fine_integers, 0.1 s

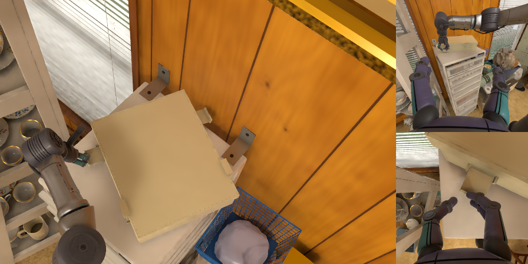R 510 -239 52, 31 -28 -91, -66 -75 0, 15, tips 0 -12 96, 8 11 97, -8 16 99. L 284 70 161, 28 -96 -7, -95 -27 -14, 83, tips 0 50 96, 8 -49 97, -8 -49 97. Camera 58 -375 1032, 45 -14 -88, -10 -99 10
51010,-23924,5249,27356,-10358,6027,1453,0,-1197,9583,760,1134,9674,-760,1639,9869,28405,7031,16091,14245,-12228,14712,8320,0,5004,9598,760,-4936,9670,-760,-4936,9670

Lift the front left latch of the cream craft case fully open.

50899,-23635,4414,27360,-10354,6034,1290,0,-1253,9584,760,1200,9672,-760,1239,9669,28402,7065,16089,14244,-12228,14718,8320,0,5004,9598,760,-4936,9670,-760,-4936,9670
